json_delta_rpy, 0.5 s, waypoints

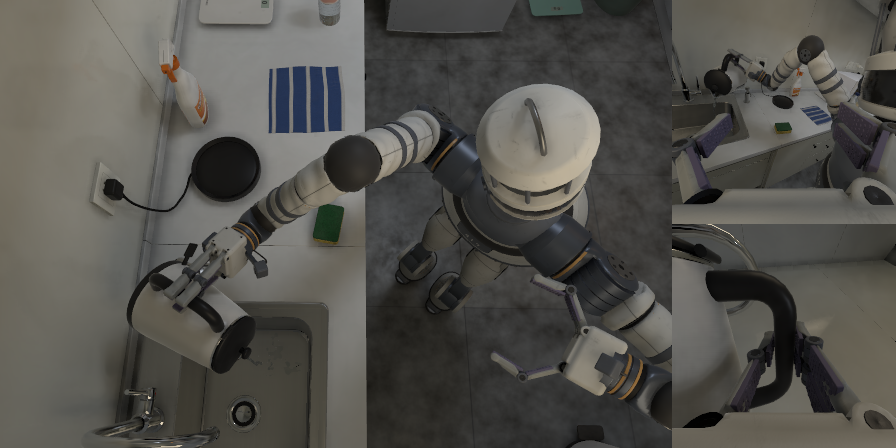R 610 -282 328, 90 19 39, -35 -19 92, 22. L 254 118 401, 22 -96 -20, -93 -26 25, 120. Camera 498 -12 1104, -21 -22 -95, -72 70 -1

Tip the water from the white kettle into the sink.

{"right": {"position": {"x": -18.1, "y": 34.0, "z": -8.5}, "rotation": {"roll": -10.2, "pitch": -6.5, "yaw": 1.0}, "grip": 0.00}, "left": {"position": {"x": -1.1, "y": 0.6, "z": 0.4}, "rotation": {"roll": 0.0, "pitch": -0.1, "yaw": 0.0}}}
